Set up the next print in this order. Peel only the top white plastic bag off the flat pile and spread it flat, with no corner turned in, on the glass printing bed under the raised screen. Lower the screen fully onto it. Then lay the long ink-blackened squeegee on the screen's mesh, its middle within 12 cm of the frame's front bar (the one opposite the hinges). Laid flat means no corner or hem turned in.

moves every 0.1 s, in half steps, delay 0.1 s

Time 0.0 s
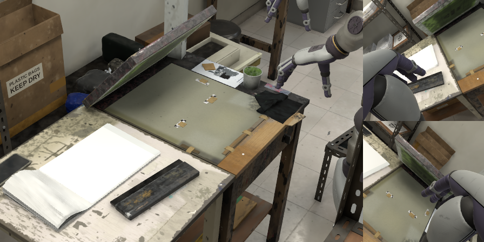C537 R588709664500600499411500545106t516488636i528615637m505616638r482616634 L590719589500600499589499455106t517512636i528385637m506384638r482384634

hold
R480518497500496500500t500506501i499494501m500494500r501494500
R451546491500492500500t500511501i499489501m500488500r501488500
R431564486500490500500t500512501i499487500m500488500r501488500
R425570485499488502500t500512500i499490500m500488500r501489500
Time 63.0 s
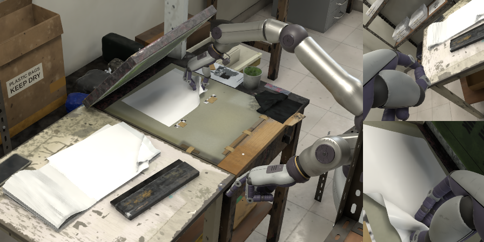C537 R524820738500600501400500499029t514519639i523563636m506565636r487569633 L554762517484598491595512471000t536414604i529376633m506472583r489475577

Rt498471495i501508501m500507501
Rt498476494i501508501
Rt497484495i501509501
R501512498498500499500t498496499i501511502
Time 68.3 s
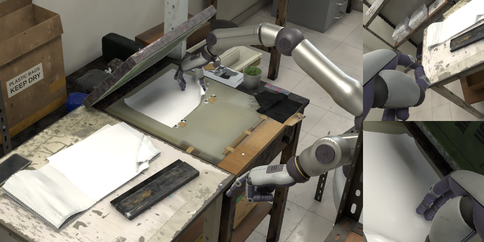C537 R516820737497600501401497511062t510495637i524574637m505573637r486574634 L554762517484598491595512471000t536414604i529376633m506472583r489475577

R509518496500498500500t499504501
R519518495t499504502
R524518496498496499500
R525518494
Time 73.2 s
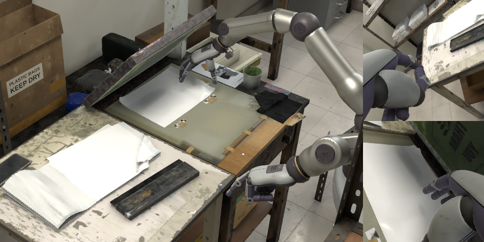C537 R526808732498600500400498508106t517497638i529622634m505625637r482623632 L554762518484598490595512471000t536414604i529376633m506472583r489475577

Rt549583458i503527478m500534481r497525486
Rt505584449i502516485r497528480
Rt482557464i501508492m500516487r498516487
Rt481526485i500503496m500507493r499508491
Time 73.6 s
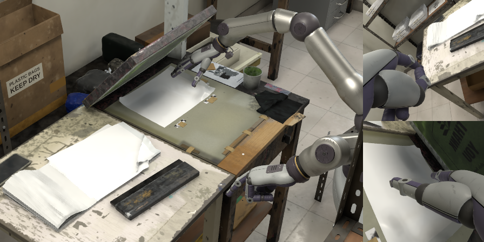C537 R526808732498600500400498508055t586585599i533654611m505660620r479649618 L554762518484598490595512471000t536414604i529376633m505472583r489475577

Rt488506499i500498502m500498503r500503497
Rt492494509i498488512m500451527r502477517
Rt487486516i497478518m500390512r508417524
Rt480479516i497476518m500377468r511379486
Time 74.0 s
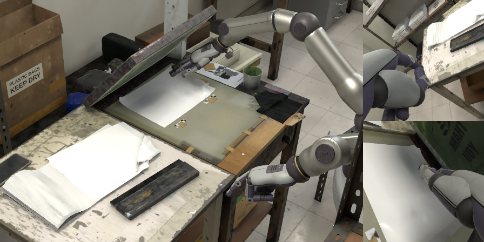C537 R526808732498600500400498508019t561607590i532649616m506637636r480644622 L554762518484598490595512471000t536414604i529376633m505472583r489475577

Rt477483510i498483511m500416444r508399451
Rt484491504i499488507m500469460r503450449
Rt492496501
Rt499497501m500498492r500497490
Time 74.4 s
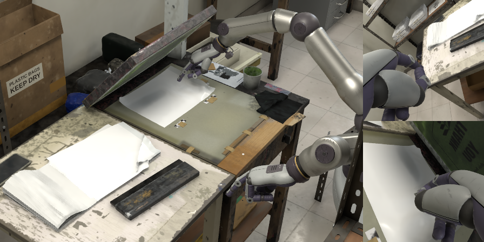C537 R526808732498600500400498508000t538589603i530628631m505530592r489528589 L554762518484598490595512471000t536414604i529376633m505472583r489475577

R495500497500502500500i500499500r500499493
R467504477505510499500
R437510457512516500500t499499500
R425510450513516501500t499499500 L500500500
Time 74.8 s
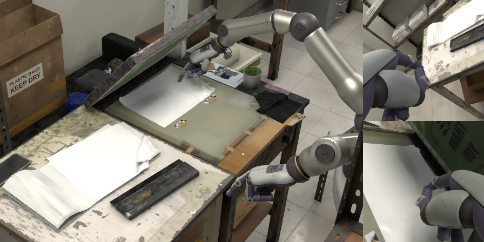C537 R523808730499600502401499512000t537586604i529624633m506528584r489525578 L554762518484598490595512471000t536414604i529376633m506472583r489475577

R429508452512516500500
R429510452511516502500
R429514455510514506500
R429518459507514511500
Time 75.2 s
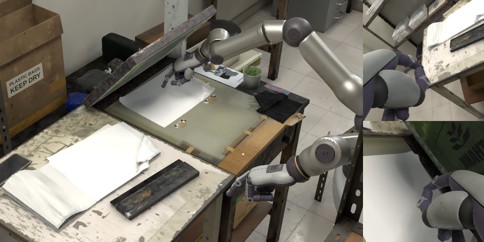C537 R506810720500599511403497526000t536586604i529624633m506528584r489525577 L554762518484598490595512471000t536414604i529376633m506472583r489475577

R429522466505512515500
R432524473503512518500
R436524475502512520500
R436524475501510522500
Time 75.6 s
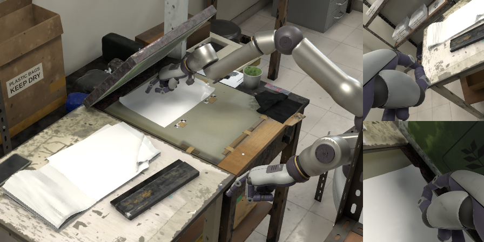C537 R493814714492598516407487534000t536586604i529624633m506528584r489525577 L554762518484598490595512471000t536414604i529376633m505472583r489475577

R435524477501510522500
R447522484501510517500
R472510492
R491500499500500504500
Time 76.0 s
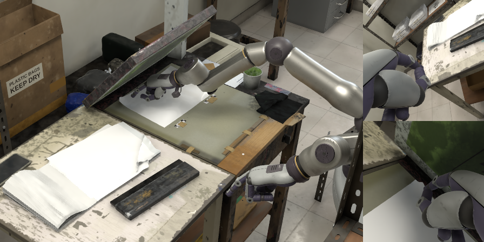C537 R479819709479596518413473541000t536586604i529624633m506528584r489525577 L554762518484598490595512471000t536414604i529376633m505472583r489475577

hold
hold
hold
R477506507501500503500
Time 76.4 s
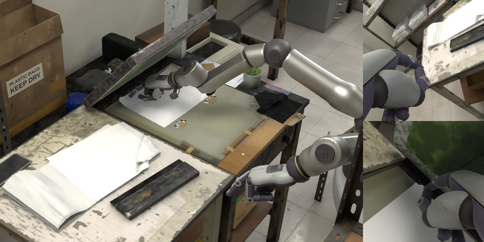C537 R479819709478596518413472541000t536586604i529624633m506528584r489525577 L554762518484598490595512471000t536414604i529376633m506472583r489475577

R453512511502500504500
R446516512504500505500
R451512512503502507500
R463512510
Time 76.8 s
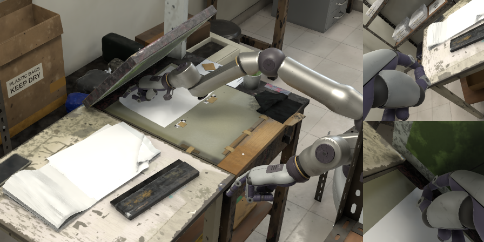C537 R470821711475595519414469540000t536586604i529624633m505528584r489525577 L554762518484598490595512471000t536414604i529376633m505472583r489475577

R477510507
R490506505502500501500
hold
hold
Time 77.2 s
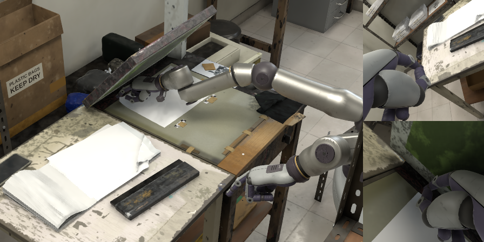C537 R466823712475595519414469541000t536586604i529624633m505528584r489525577 L554762518484598490595512471000t536414604i529376633m505472583r489475577

hold
R504502500
R510506499
R514508499
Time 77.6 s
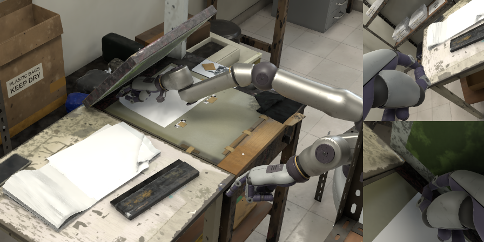C537 R466823712474595520414468541000t536586604i529624633m505528584r489525577 L554762518484598491595512471000t536414604i529376633m506472583r489475577

R514510499
R513508501
R513508498
R510504499
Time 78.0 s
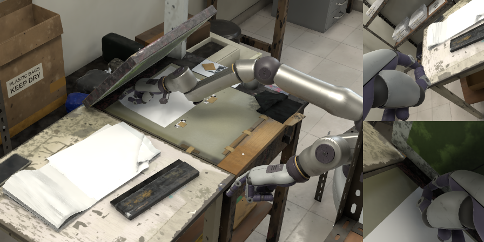C537 R469825712474594520415468541000t536586604i529624633m505528584r489525577 L554762518484598491595512471000t536414604i529376633m505472583r489475577

hold
R500500500
hold
hold
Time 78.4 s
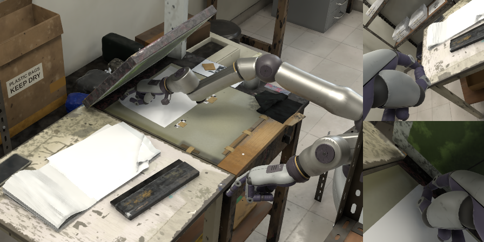C537 R470825712474594520415468541000t536586604i529624633m506528584r489525577 L554762518484598490595512471000t536414604i529376633m506472583r489475577

R503504499
R504508500
R504510500
R504508498
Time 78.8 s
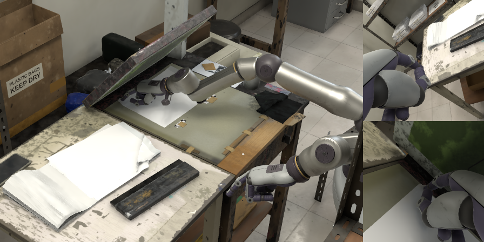C537 R471826712474594520415468541000t536586604i529624632m505528584r489525577 L554762518484598490595512471000t536414604i529376633m506472583r489475577

R508506498
R510504499i500498501
Ri500497502
hold
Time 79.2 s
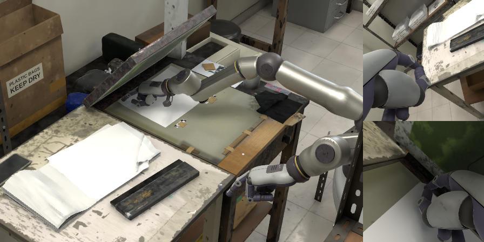C537 R472827712473594520415467541000t536586604i530627631m505528584r489525577 L554762518484598491595512471000t536414604i529376633m505472583r489475577

Ri500495502
R503504499
Ri499495502
hold
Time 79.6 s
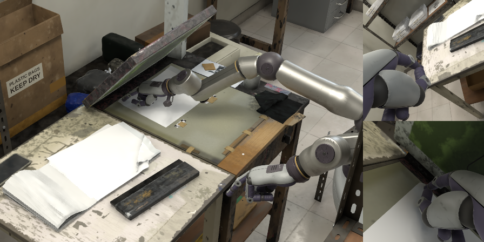C537 R472827712473594520415467540000t536586604i530626632m505528584r489525577 L554762518484598490595512471000t536414604i529376633m505472583r489475577

R502502501i499495502
R500496500i499494502
R498490499
R491486499
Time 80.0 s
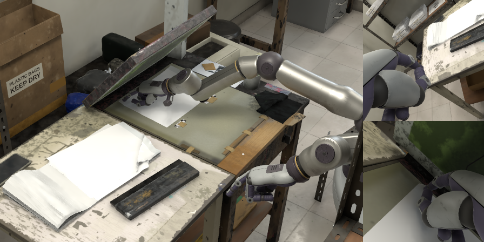C537 R472826712474594520415467540000t536586604i529622634m506528584r489525577 L554762518484598490595512471000t536414604i529376633m505472583r489475577

R487486499i500499500
R483492497i500503499
R484496500
R489500498i500503499
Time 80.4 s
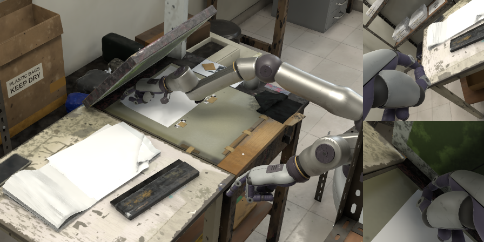C537 R469824711474595520414468541000t536586604i529623633m506528584r489525577 L554762518484598490595512471000t536414604i529376633m506472583r489475577

hold
hold
hold
R503504499
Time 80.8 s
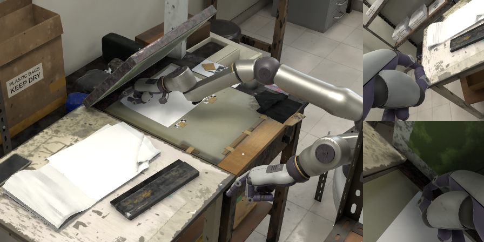C537 R468824711474595520414468541000t536586604i529624633m505528584r489525577 L554762518484598490595512471000t536414604i529376633m506472583r489475577

R505508499
R505510499
R505510499
R505512499
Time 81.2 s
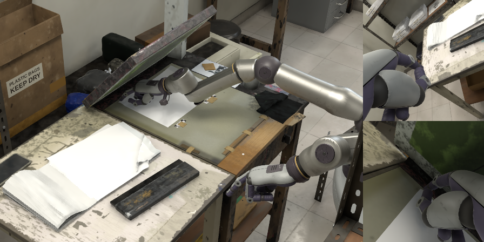C537 R469825711474594520414468541000t536586604i529624633m506528584r489525577 L554762518484598491595512471000t536414604i529376633m506472583r489475577

R504512500
hold
R503506499
Ri500498501
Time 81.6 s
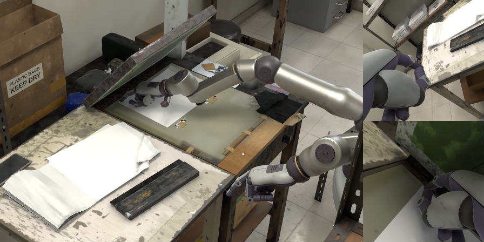C537 R469827711473594520415467541000t536586604i530626632m506528584r489525577 L554762518484598491595512471000t536414604i529376633m505472583r489475577

hold
R502502501i500497502
R503492499
R505480496i500496502
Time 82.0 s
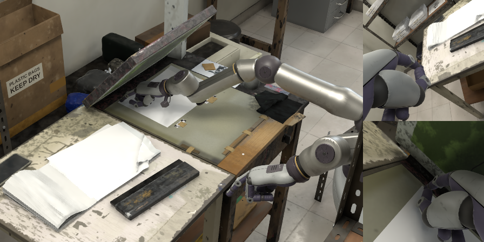C537 R470826711474594520415467541000t536586604i529625633m505528584r489525577 L554762518484598490595512471000t536414604i529376633m505472583r489475577

R512474488
R522474479499500497500i500500499
R535476463498500496500i500502499
R538480453499500495500
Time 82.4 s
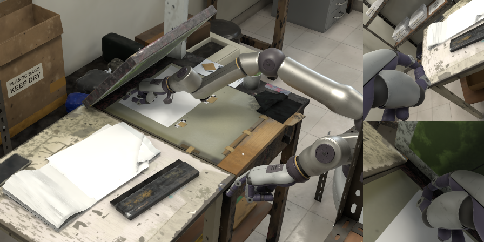C537 R474821706475595520414469541000t536586604i529623633m505528584r489525577 L554762518484598491595512471000t536414604i529376633m505472583r489475577

R525488466498500496500
R508498486
R503502499
hold
hold
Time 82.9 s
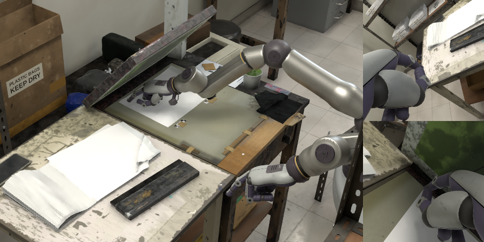C537 R477820702476595519414470541000t536586604i529624633m505528584r489525577 L554762518484598490595512471000t536414604i529376633m505472583r489475577

R497486463501500498500
R494474426
R491470408499500497500
R491476410
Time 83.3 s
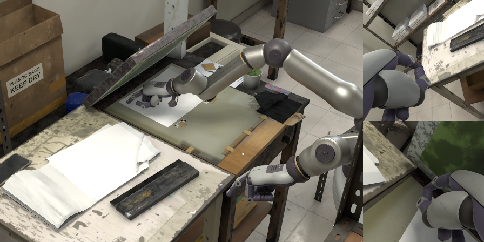C537 R477816692477595519414471541000t536586604i529624633m505528584r489525577 L554762518484598490595512471000t536414604i529376633m505472583r489475577

R486484407
R481492411
R477498407
R479500408
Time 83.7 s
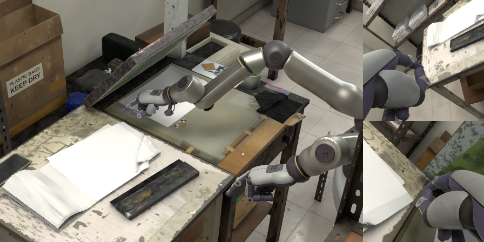C537 R474813674478596518413472541000t536586604i529624633m506528584r489525577 L554762518484598490595512471000t536414604i529376633m505472583r489475577

R479504408500502500500
R477502411
R478510421
R480518434
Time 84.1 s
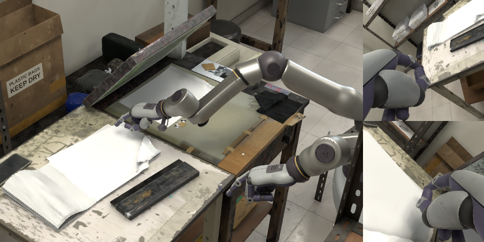C537 R469814652478596518414472542000t536586604i529624633m505528584r489525577 L554762518484598490595512471000t536414604i529376633m505472583r489475577

R483528459
R486532480
R491522495
hold
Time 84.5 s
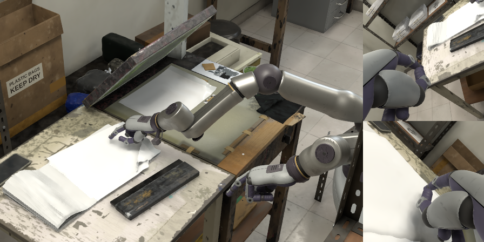C537 R466819645478596518414473542000t536586604i529624633m505528584r489525577 L554762518484598490595512471000t536414604i529376633m505472583r489475577

R500500500
hold
R500502500
R500508500
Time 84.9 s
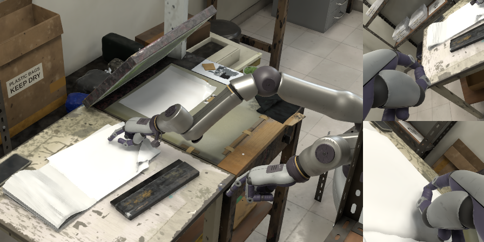C537 R465820644478596518414472542000t536586604i529624633m505528584r489525577 L554762518484598490595512471000t536414604i529376633m506472583r489475577

R500514500
R500516500
R500512500
R496506500
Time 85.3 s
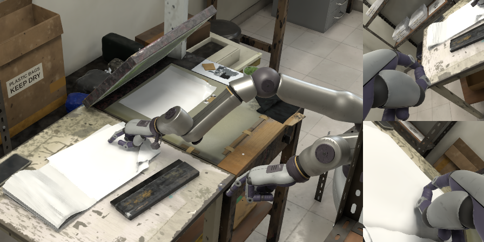C537 R465822644478596518414472542000t536586604i529624633m505528584r489525577 L554762518484598490595512471000t536414604i529376633m505472583r489475577

R492504498500496500500i500499500
R490502494501492498500
R485502493501490498500
R482502491500490500500i500498501
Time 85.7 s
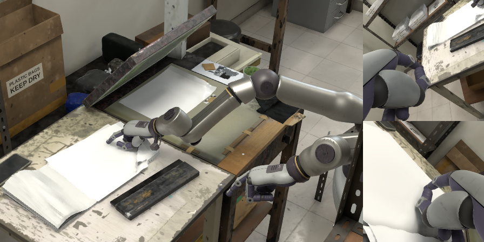C537 R464823644478596518412472539000t536586604i530625632m506528584r489525577 L554762518484598490595512471000t536414604i529376633m506472583r489475577

R483502494500492500500
R484502495500492500500
R487502494500492500500
R492502498i500497501
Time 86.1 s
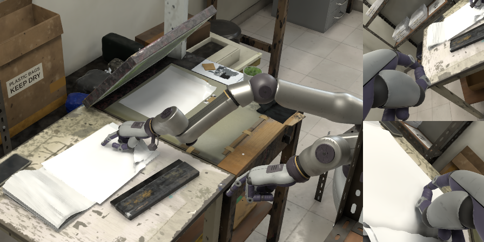C537 R460823642476596517410472534000t536586604i530625632m506528584r489525577 L554762518484598490595512471000t536414604i529376633m506472583r489475577

R497502498498498499500
R500502500
hold
R500502500
